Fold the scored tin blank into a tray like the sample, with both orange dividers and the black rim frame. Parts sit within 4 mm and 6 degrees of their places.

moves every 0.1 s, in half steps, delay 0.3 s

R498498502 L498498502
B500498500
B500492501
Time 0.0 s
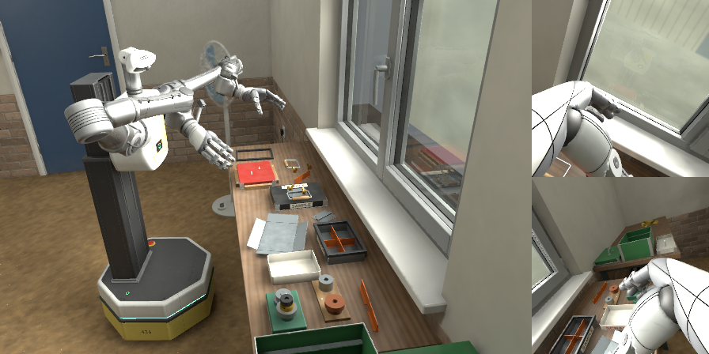C526 R468628557581559501505494400104t509490633i525612635m507613635r489613631e377583516 L503624670557550434423504437104t509510633i525388635m506387635r489387631e452600771

B499484503
B498475504
B498467505
B498460507
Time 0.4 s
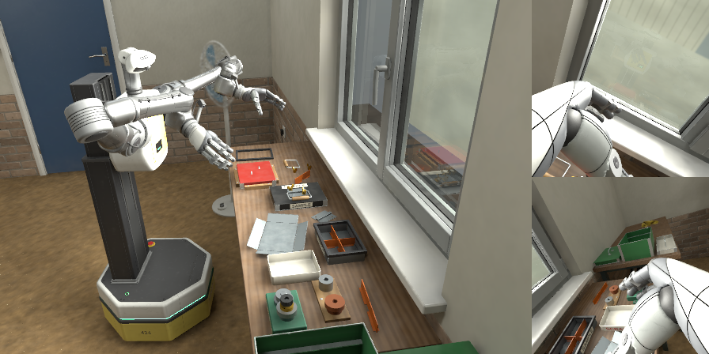C526 R468628556580559501506493400104t509490633i525612635m507613635r489613631e377583515 L503624669557550434423504436104t509510633i525388635m506387635r489387631e452600770

R498500496 B498454508
B497448508
B497442509
B497437510
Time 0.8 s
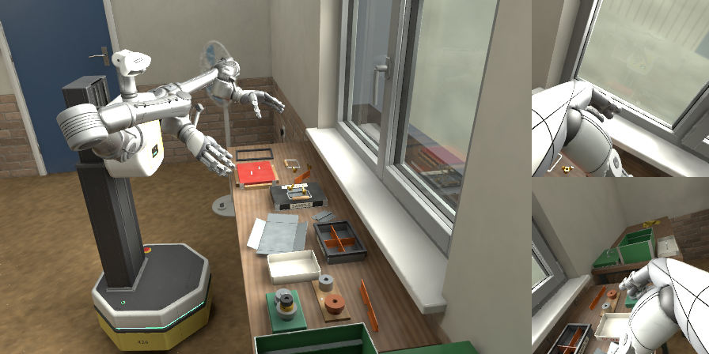C526 R469628542580559502507494400104t509490633i525612635m507613635r489613631e378583502 L502624656558550436424504435104t509510633i525388635m506387635r489387631e449600758

B497434511
B496432511
B496430512
B497429512
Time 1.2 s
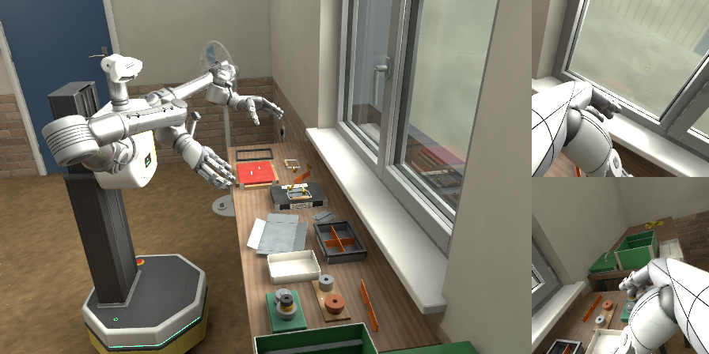C526 R470628520580559504510494401104t509490633i525612635m507613635r489613631e381583478 L500624634560550437426504433104t509510633i525388635m506387635r489387631e445600736

B497429511
B496431511
B496433511
B497436510
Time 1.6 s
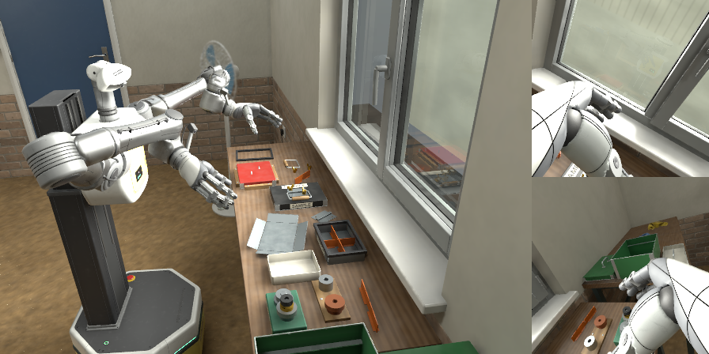C526 R473628493580559507514494401104t509490633i525612635m507613635r489613631e385583449 L499624609562550440428504430104t509510633i525388635m506387635r489387631e440600709

B497440510
B497446509
B497452508
B498457507
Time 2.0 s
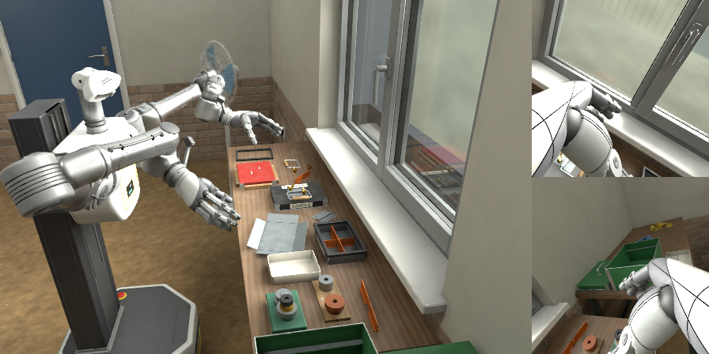C526 R476628468580559510517494402104t509490633i525612635m507613635r489613631e390583421 L498624585564550442431505428104t509510633i525388635m506387635r489387631e436600683

B498464506
B498472504
B499480503
B500488502
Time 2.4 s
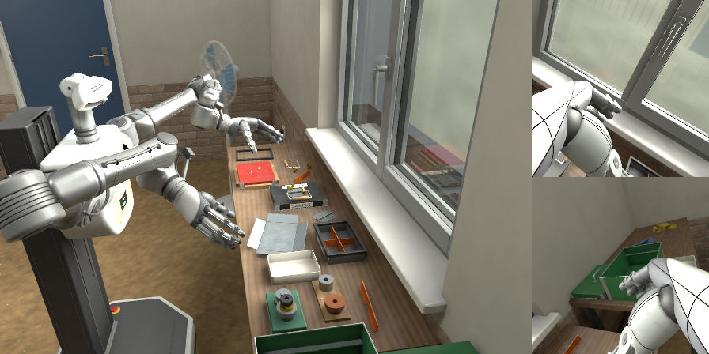C526 R479628451580559512519494402104t509490633i525612635m507613635r489613631e394583401 L498624568565550443432504426104t509510633i525388635m506387635r489387631e434600664

hold
hold
hold
hold
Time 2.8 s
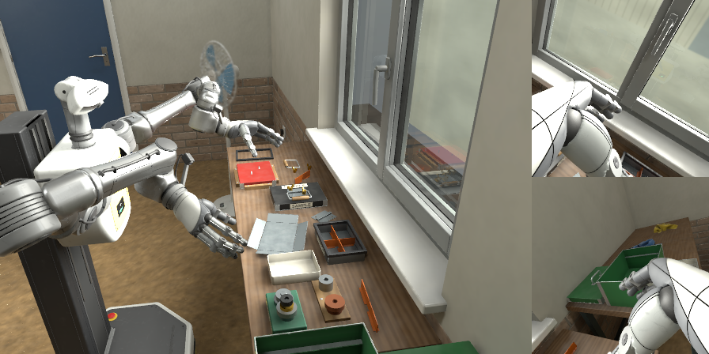C526 R481629444579559513520494402104t509490633i525612635m507613635r489613631e396583392 L499624562566550444433505426104t509510633i525388635m506387635r489387631e433600655

hold
hold
hold
hold
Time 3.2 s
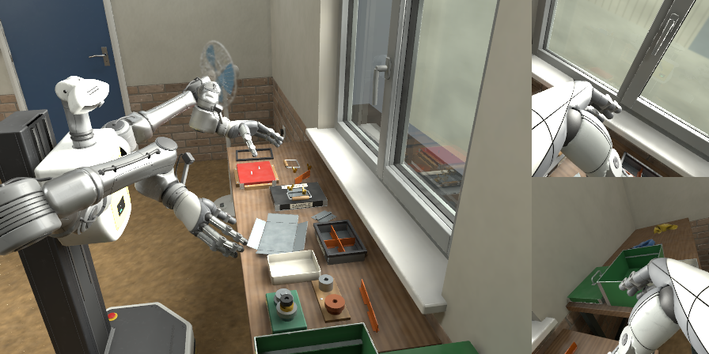C526 R480628445579559512520494402104t509490633i525612635m507613635r489613631e396583392 L499624562566550444433504426104t509510633i525388635m506387635r489387631e433600655

hold
L496502498498500502500
L492508495493502507500
L485516487487506513500
L476524482482508520500
L470528475476508524500e500516504
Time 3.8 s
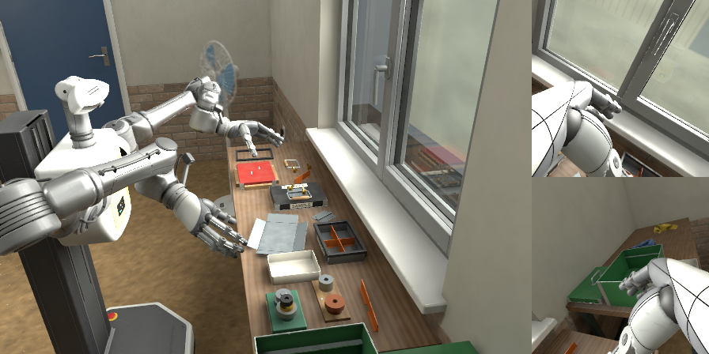C526 R481628445579559512520494402104t509490633i525612635m507613635r489613631e396583392 L499624562565550443433504426104t509510633i525388635m506387635r489387631e433601655

L461530467469508531500e499516508
L452530462461510538500e497526510
L442526457456510544500e497534512
L434518454448510551500e495538512
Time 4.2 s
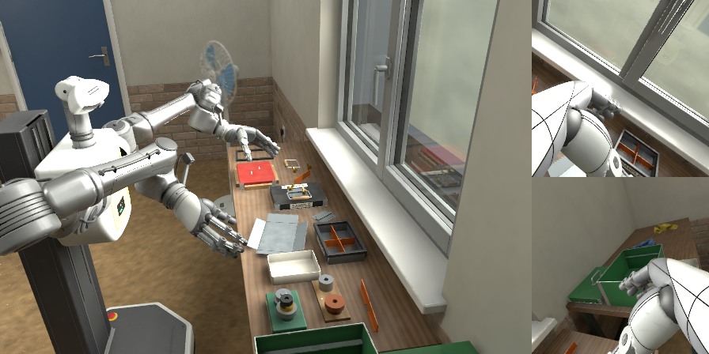C526 R481628445579559512520494402104t509490633i525612635m507613635r489613631e396583392 L494629557556550434430485430104t509510633i525388635m506387635r489387631e433604656

L429502450443508557500e495542514
L427486450437506562500e493544515
L427466452430502568500e491550515
L432444460424498575500e487550515
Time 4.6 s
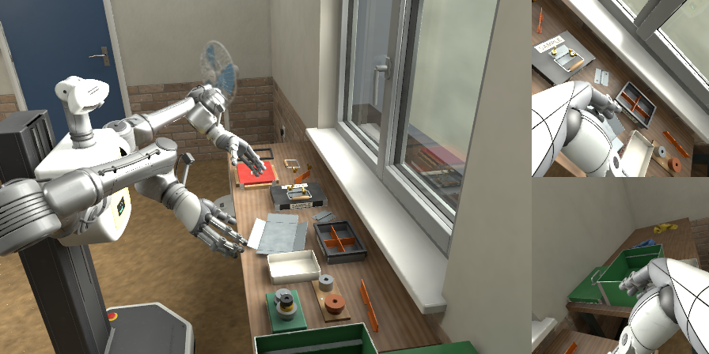C526 R481629445579559513520494402104t509490633i525612635m507613635r489613631e396583392 L483634548539542418436448443104t509510633i525388635m506387635r489387631e433610658

L443424471423496579500e486556519
L461404485419494583500e483558518
L482390504418490590500e481564518
L504384522416488596500e481564514
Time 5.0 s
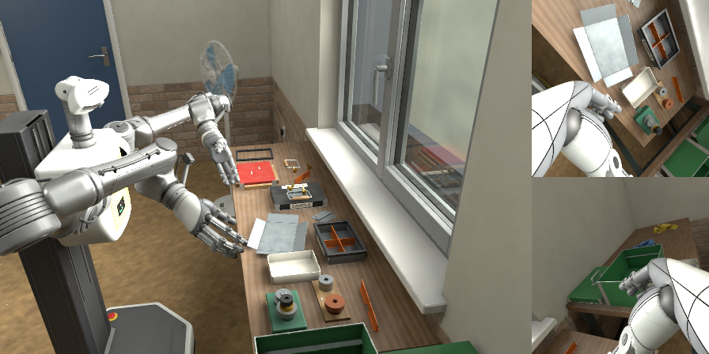C526 R481629445579559513520494402104t509490633i525612635m507613635r489613631e396583392 L466627536524507403479403487104t509510633i525388635m506387635r489387631e432619660

L527380538413486602500e481566512
L553388550405482611500e481568510
L576412562404478619500e484570503
L597446576408478623500e486570499
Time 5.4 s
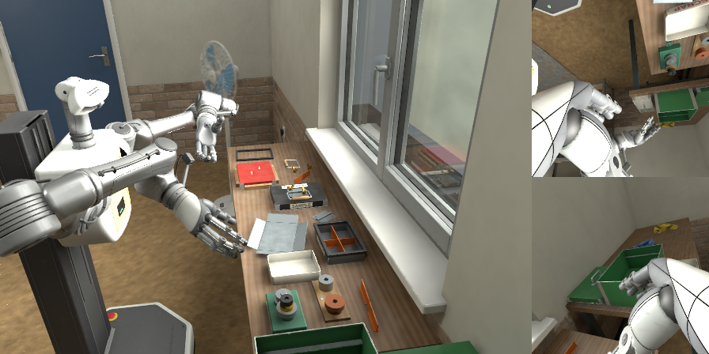C526 R481628445579559513520494402104t509490633i525612635m507613635r489613631e396583391 L462603536540472413541421545104t509510633i525388635m506387635r489387631e428629664

L612486586413478624500
L616532590419476624500
L610570589424474621500e482560498
L596604582430474619500e482558496
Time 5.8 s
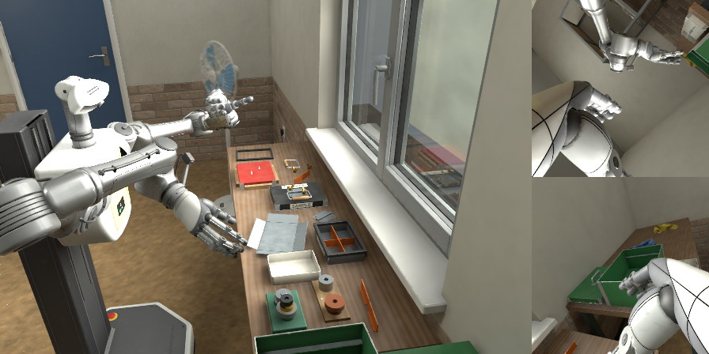C526 R480628445579559513520494402104t509490633i525612635m507613635r489613631e396583392 L477585547575472440563503577104t509510633i525388635m506387635r489387631e424640666

L574632570438474616500e480556496
L551646560445472609500e480550496
L528652548453472603500e482542496
L505650538462474596500e482534500
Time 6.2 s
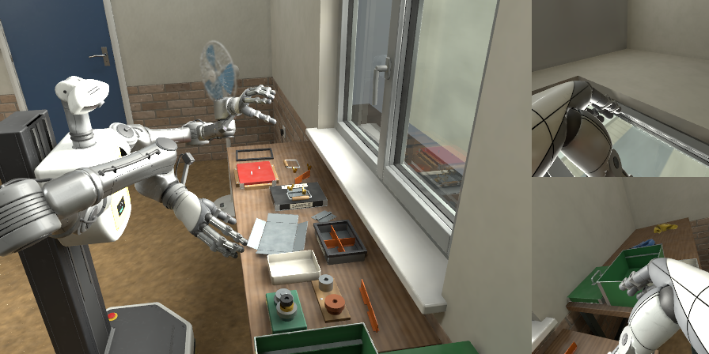C526 R481628445579559513520494402104t509490633i525612635m507613635r489613631e396583392 L504600569585530457496586551104t509510633i525388635m506387635r489387631e420651666

L487642529470476587500e482530500
L472628523477478578500e484526499
L463610515482482568500e486522499
L461592510487486557500e490516499
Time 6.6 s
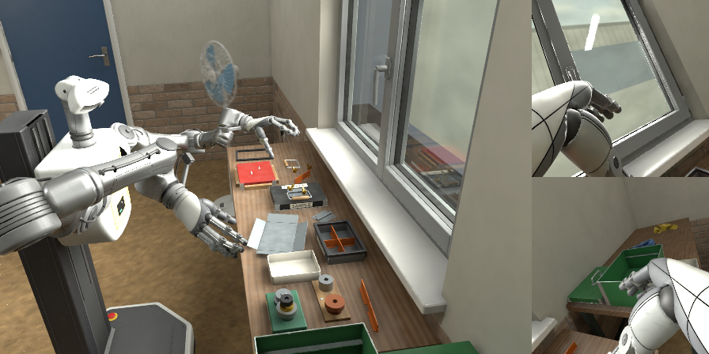C526 R481628445579559513520494402104t509490633i525612635m507613635r489613631e396583392 L510634579554569452426566513104t509510633i525388635m506387635r489387631e415660666

L463574507492488547500e492512499
L466556507497490536500e494508499
L474536504498494526500e498506498
L484520503499498514500e500502500
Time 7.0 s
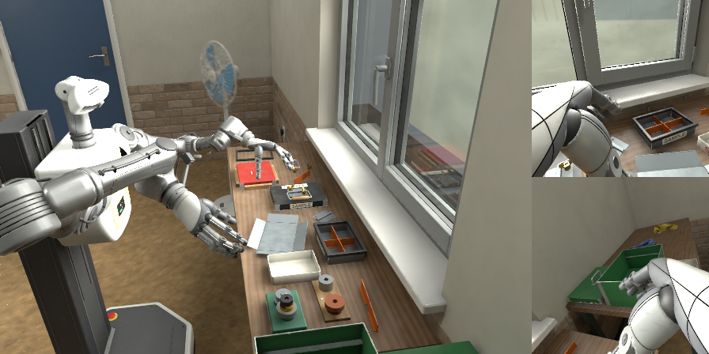C526 R481628445579559512520494402104t509490633i525612635m507613635r489613631e396583392 L503657582524580445404526495104t509510633i525388635m506387635r489387631e411666666

L494508503501500506500
hold
hold
hold
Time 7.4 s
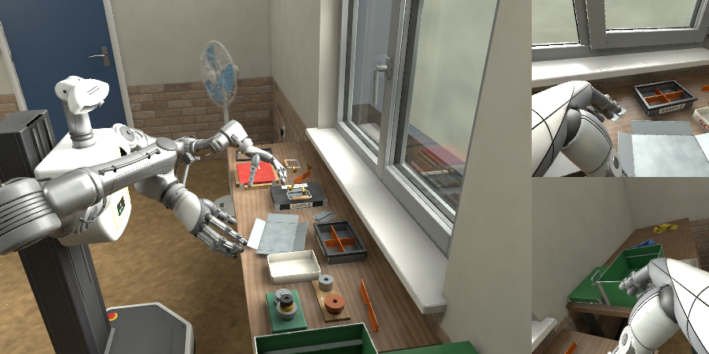C526 R480628445579559512520494402104t509490633i525612635m507613635r489613631e396583392 L497669583508582443401501488104t509510633i525388635m506387635r489387631e410667666

hold
hold
L496496500
hold
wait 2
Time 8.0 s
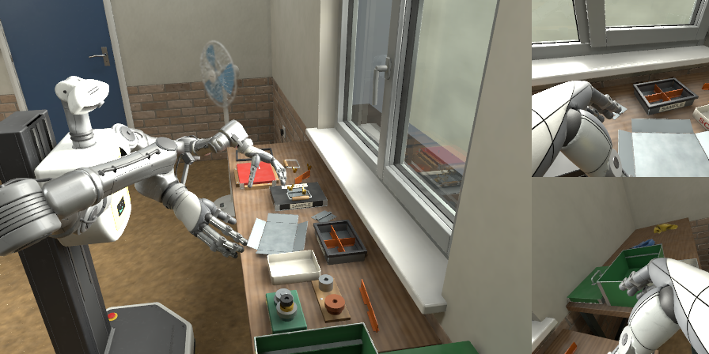C526 R481628445579559512520494402104t509490633i525612635m507613635r489613631e396583392 L496669583507582443401500488104t509510633i525388635m506387635r489387631e410667666

hold
R496504502504500502500
R494512505514502503500
R493522507525502506500e493508493
R489532511535502509500e489514489
R486540519547504512500e487520487
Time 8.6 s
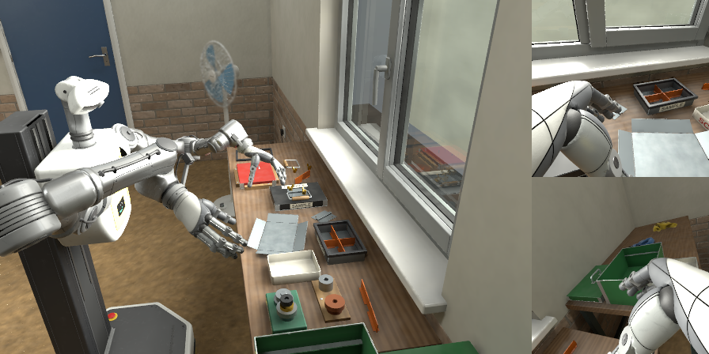C526 R480629445579560514520496402104t509490633i525612635m507613635r489613631e396583391 L496669583507582443401500488104t509510633i525388635m506387635r489387631e410667666

R483546532560508515500
R480546544572512518500
R479542556582514521500
R480530572592518524500e496552476
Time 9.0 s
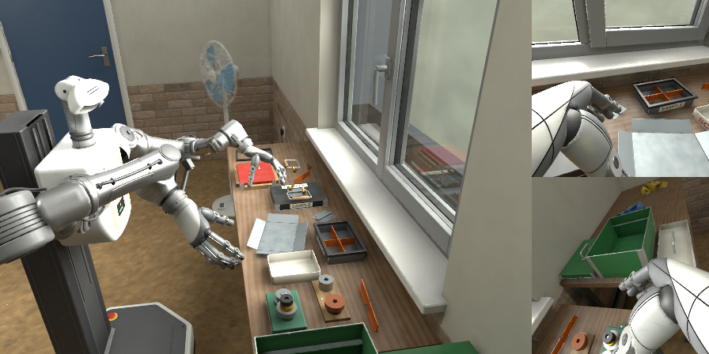C526 R478637449575559529516527405104t509490633i525612635m507613635r489613631e394587389 L496669583507582443401500488104t509510633i525388635m506387635r489387631e410667666

R483516584603522527500
R487500604619528534500e510570479
R497480603620532542500e521568484
R507460598619534548500e533574489
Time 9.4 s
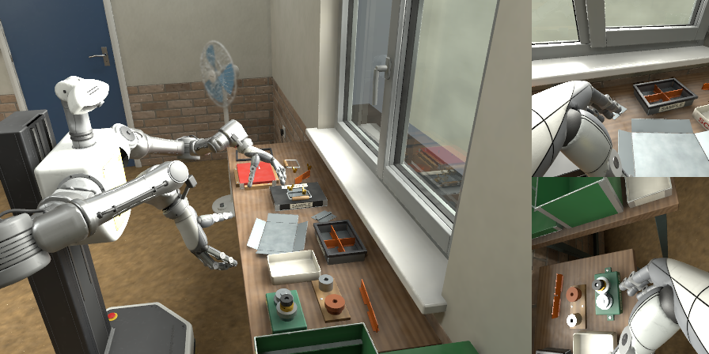C526 R474645463573545552498577437104t509490633i525612635m506613635r489613631e392595385 L496669583507582443401500488104t509510633i525388635m506387635r489387631e410667666

R518444595621534555500e541576492
R533434583618536562500e554572501
R548432570613536570500e563570506
R562440561607534577500e572566516
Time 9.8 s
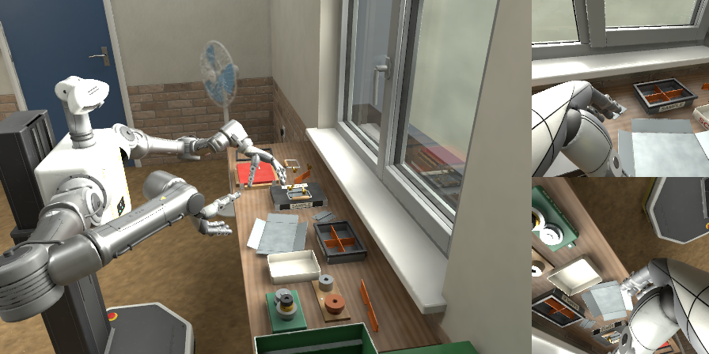C526 R474640483578519560466593514104t509490633i525612635m506613635r489613631e396608382 L496669583507582443401500488104t509510633i525388635m506387635r489387631e410667666

R573454552597534580500e578556523 Le500502500
R580470547588534583500e581546529
R584488545578532583500e581534535 Le500498500
R582508545566532583500
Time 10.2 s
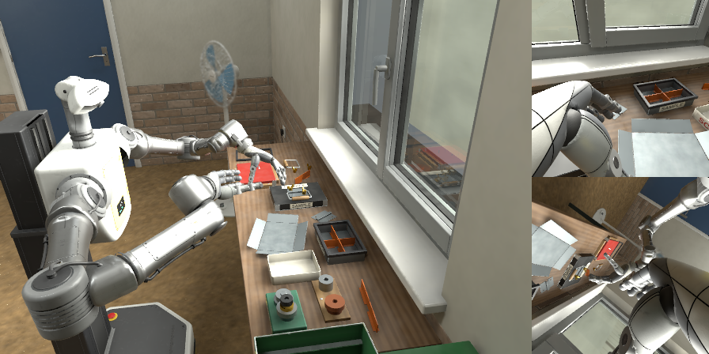C526 R487626499586519548449513585104t509490633i525612635m506613635r489613631e409620383 L496669583507582443401500488104t509510633i525388635m506387635r489387631e410667666

R580528541553532580500
R572538540545530572500
R559546537534530565500
R549548532525528558500e552490538
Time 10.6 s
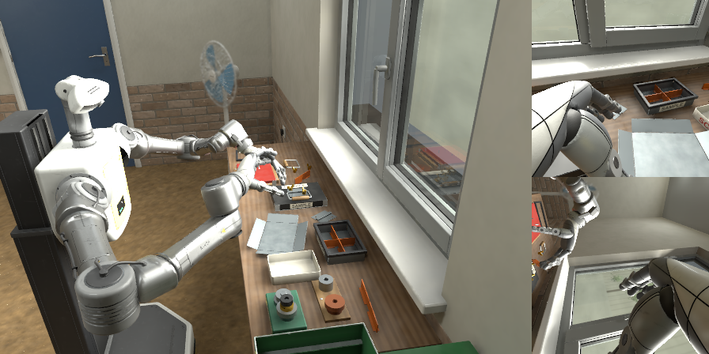C526 R505626508576547545487444582104t509490633i525612635m506613635r489613631e425626390 L496669583507582443401500488104t509510633i525388635m506387635r489387631e409666666

R538546525518526549500e545486534
R530542517513522539500e537488531 Le500500500
R521536514509518529500e528490526
R513524509504514520500e522494516
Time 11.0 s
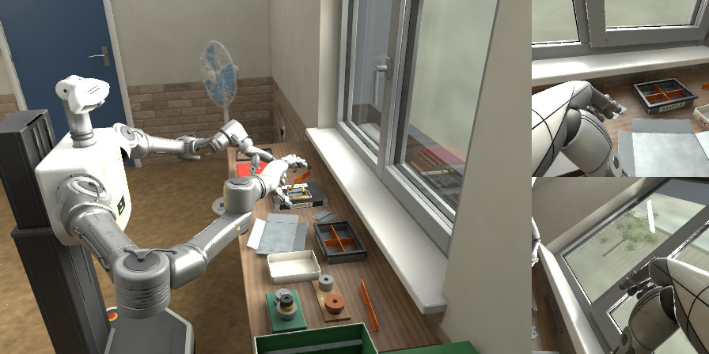C526 R517638516557569545534431564104t509490633i525612635m506613635r489613631e438626399 L496669584507582443401500488104t509510633i525388635m506387635r489387631e410666666

R506512503501508510500e513496509
R500502500e506498503
Re504502504 Le504510496
R498498500500500500500
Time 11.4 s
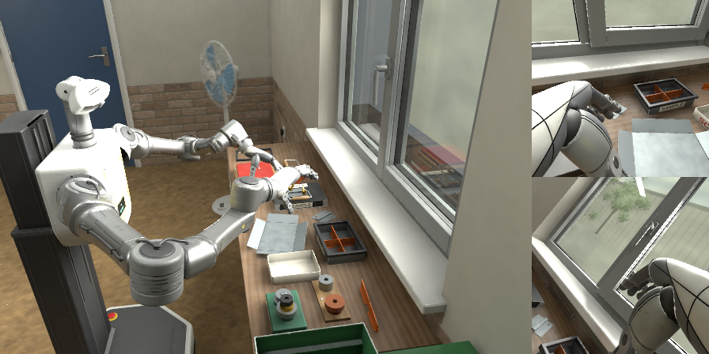C526 R521645518548577543554436555104t509490633i525612635m506613635r489613631e444623404 L496669584507582443401500488104t509510633i525388635m506387635r489387631e410666666

hold
hold
R498496500502504502500
R502492502511510511500e508518505
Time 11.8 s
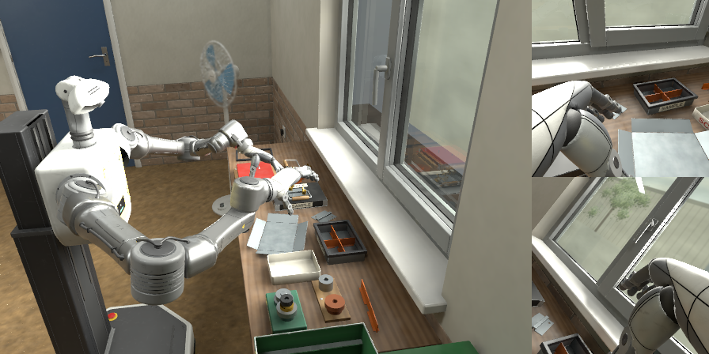C526 R522646519547578542555437554104t509490633i525612635m506613635r489613631e445623404 L496669583507582443401500488104t509510633i525388635m506387635r489387631e410667666

R506488501518518522500e513536511
R506494497525526534500e513554515
R499506492528532546500e509566513
R485518487525532556500e507572515
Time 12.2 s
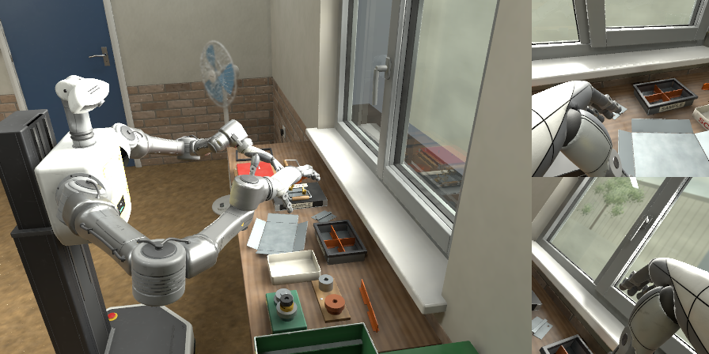C526 R522645519546578543559437550104t509490633i525612635m506613635r489613631e445624405 L496669584507582443401500488104t509510633i525388635m506387635r489387631e409667666

R467534485522526562500e504580518
R448542484516520563500e497578514
R440542483509512557500e493570513
R440534483506506546500e491558513
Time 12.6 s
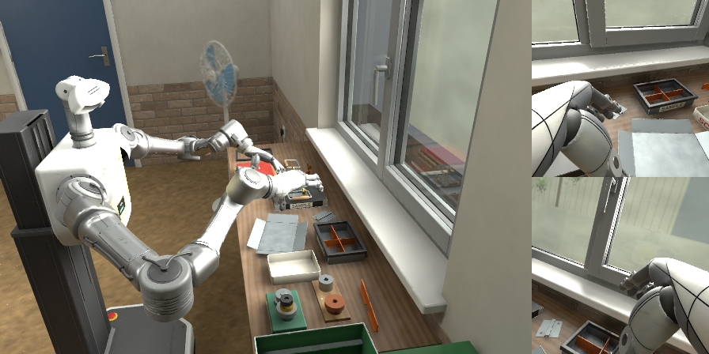C526 R521646517529581551586455524104t509490633i525612635m506613635r489613631e447636407 L496669584507582443401500488104t509510633i525388635m506387635r489387631e410667666

R453522488503502532500e493542509
R471510495500500518500e499522506
R488502499
hold
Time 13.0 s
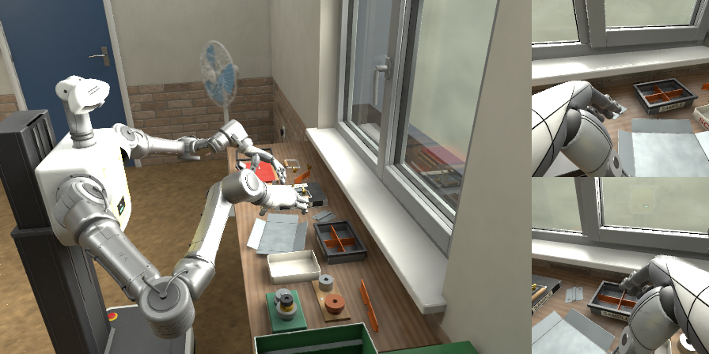C526 R507656514498582557599495511104t509490633i525612635m506613635r489613631e445652409 L496669584507582443401500488104t509510633i525388635m506387635r489387631e410667666

hold
hold
hold
hold
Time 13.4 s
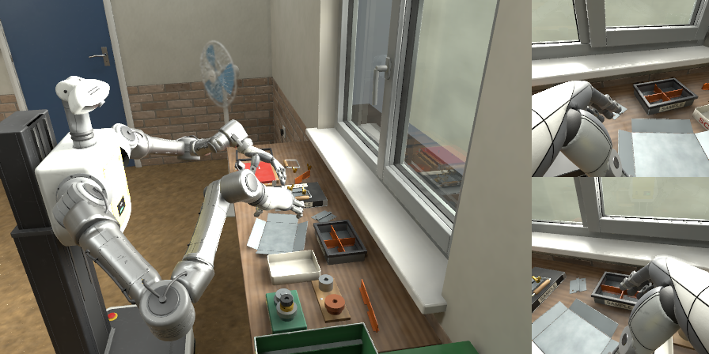C526 R505656513493582557599500512104t509490633i525612635m506613635r489613631e444654410 L496669584507582443401500488104t509510633i525388635m506387635r489387631e410667666

R498496498
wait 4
Li498500500m499514500r500505501
Li495500500m499542489r499529498
Li493500500m499560463r499563474
Li494500500m501549448r501563447
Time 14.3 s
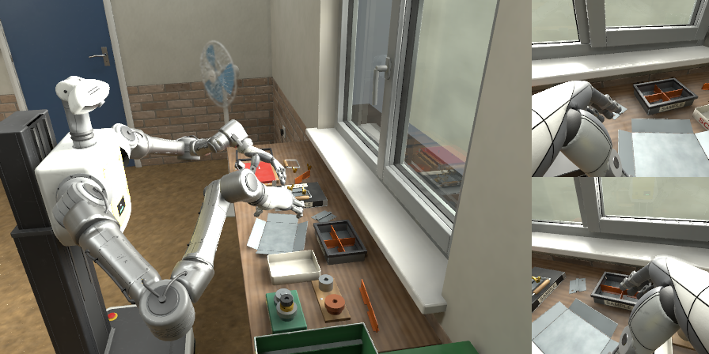C526 R505656513493582557599500512104t509490633i525612635m506613635r489613631e444654410 L496669584507582443401500488104t509510633i525388635m506387635r489387631e410667666

Li496500500m501524457r504536447
Lm501506479r503509468
Lm501501494r499500489
Lr500500494
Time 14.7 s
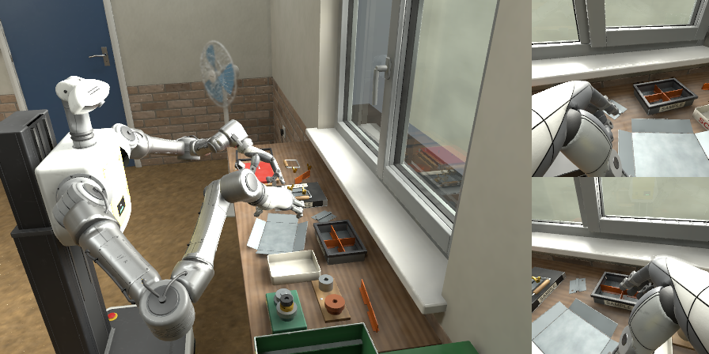C526 R505656513493582557599500512104t509490633i525612635m506613635r489613631e444654410 L496669584507582443401500488076t509510633i518388635m505447602r487448608e410667666

Lm500500499r500500496
Ri498500500m499486500r500495501
Ri495500500m499458489r499471498
Ri493500500m499440463r499437474
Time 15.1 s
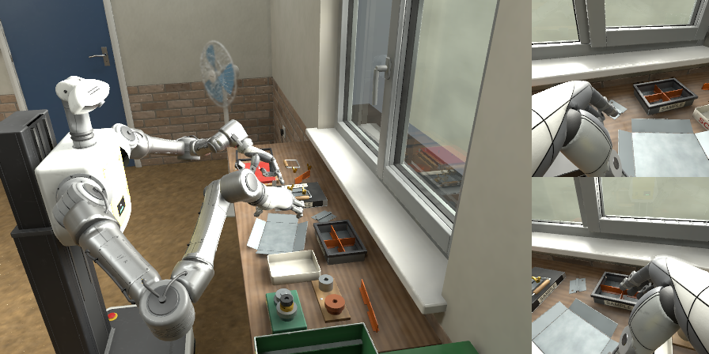C526 R505656513493582557599500512104t509490633i525612635m506613635r489613631e444654410 L496669584507582443401500488073t509510633i516389635m507453581r489457575e410667666

Ri494500499m501451448r501437447
Rm501476457r504464447
Rm501494479r503490468
Rm500499494
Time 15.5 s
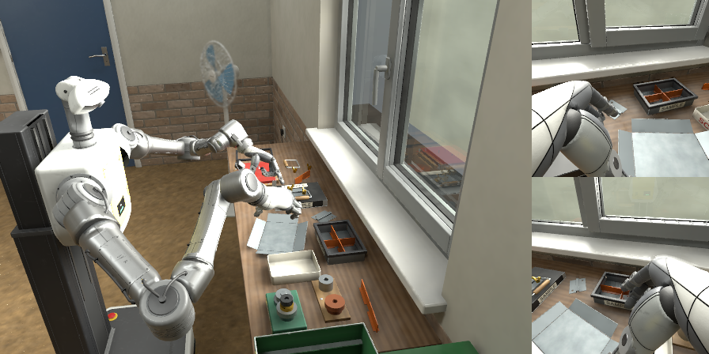C526 R505656513493582557599500512086t509490633i520612635m506571624r485580628e444654410 L496669584507582443401500488073t509510633i516390635m507453580r489456572e410667666

Rr500500494
R498502504t500505501i499500500m500500499 L500498500t501495501i500503501
R499508516500502500500t501508501i499497500 L506502497502500496500t501492501i500506501
R500514528502504500500t502511501i500493500 L510506495503502492500t502489500i500509500
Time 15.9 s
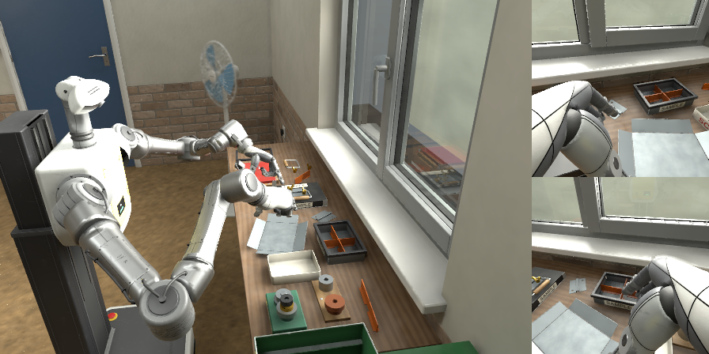C526 R505656513493582557599500512072t509490633i517608636m506547581r490543576e444654410 L496669584507582443401500488073t509510633i516390635m507453580r489456572e410667666

R501520536502508500500t502511500i500491500 L514510495505504490500t502490500i500510500
R502524542502508500500t502509499i500491499 L516512495505506488500t502490500i500509499
R502526546502508500500t502509500i500491500 L518512494507506487500t502490500i500510500
R502528548502510500500t502509500i500490500 L517512492507506485500t502489500i500510500
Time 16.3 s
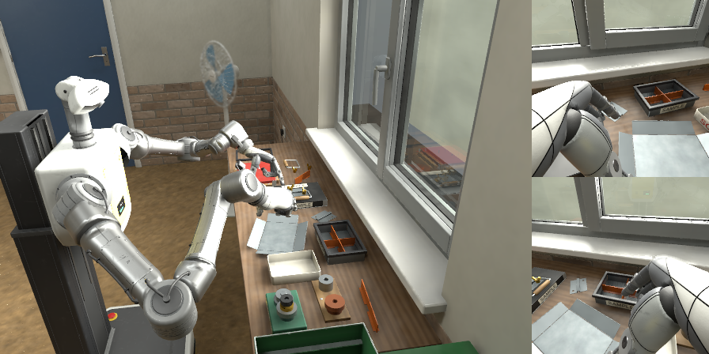C526 R505658516494582557599500510062t510498634i516604636m506547580r489544571e446656412 L498670583509583444401503489061t510502634i517396636m507453580r489456572e410668665

R502528548504510500500t502510500i500490500 L519512492507506485500t502489500i500511500
R504528548504510500500t502510500i500490500 L520512494505506486500t502490500i500511500
R504528548502510500500t502510500i500490500 L517512492505506486500t499500500i500501500
R502528550502510498500i500495500 L517514492507506487500t501490499i501511499m500500498r500500498
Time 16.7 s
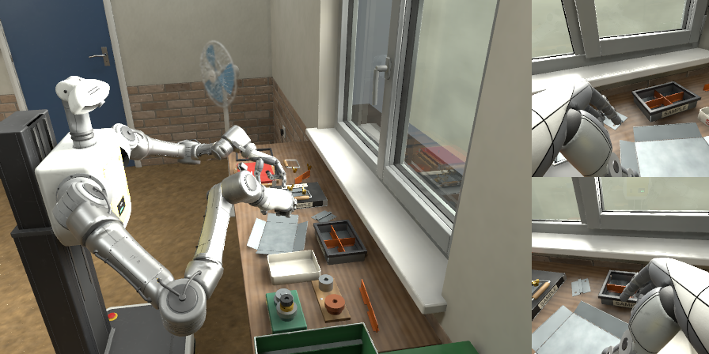C526 R506664526498581559600500504044t512509634i516592636m506547580r489544571e450663421 L502673582514584448401513494042t512490634i517409636m507453580r489456572e411671663

R502528548502510498500t500501500i500496500 L519512492507506485500t500502500i500502500m500499500r500500499
R502528548504510500500t500501500 L519510492507506485500t500498500i499504500m500500501
R504528548504510500500t500499500i500497499 L517512492507506485500t500499500m500500501r500500501
R504528548502508500500t500507499i500490498m500500498r500500498 L518512494505506486500t501490499i501510498m500500499r499500500
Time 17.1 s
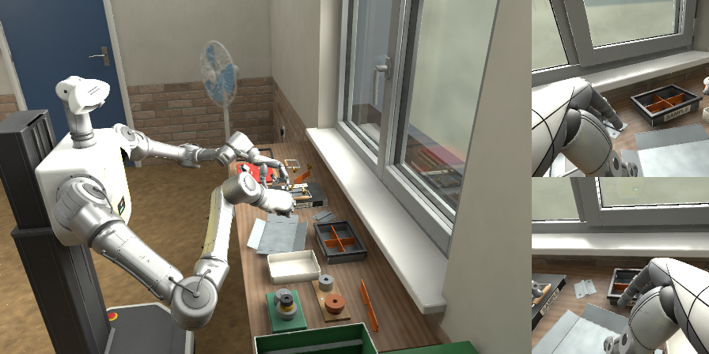C526 R508670537502580560600500496027t514521634i516580636m506547580r489544571e453670432 L507676581520585451403522500031t513482634i517417635m507453580r489457571e411674661

R504528548502510500500t500501500i499500500m500500501r500499500 L520514494505506488500t500501500i500501500m500499500r500500501
R502528546502510500500m500500501r500500501e504520548 L519514492507506487500t500500501m500500501
R502528546502510498500i500505501r500500501e502518546 L517512492507504485500m500500501
R502526544504508498500t500499500 L515512493505504486500t500499500
